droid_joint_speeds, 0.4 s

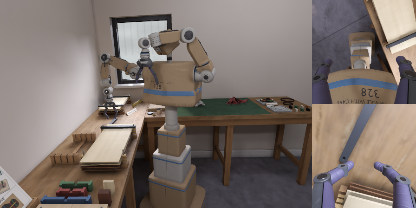R joints -4 118 -62 129 -21 -8 -26, 109 -520 101, 0 1 -100, -68 73 1, 40, tips 0 -29 146, 0 28 147. L joints 164 -19 -128 78 -9 77 -44, 279 -51 465, 0 0 -100, 0 -100 0, 126, tips 0 75 146, 0 -74 147. Torso joints 619. Base. Camera 1358 563 688, -85 -44 -29, -45 89 -5

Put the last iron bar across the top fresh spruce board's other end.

[0.11, -0.04, -0.64, -0.45, 0.45, 0.32, 0.49, 0.68, 0.000, 0.000, 0.000, 0.000, 0.000, 0.000, 0.00, 0.00, 0.00, 0.00, 0.00, 0.00, 0.00, 0.00, 0.000, 0.000, 0.000, 0.000, 0.000, 0.000, 0.000, 0.000, 0.000, 0.000]
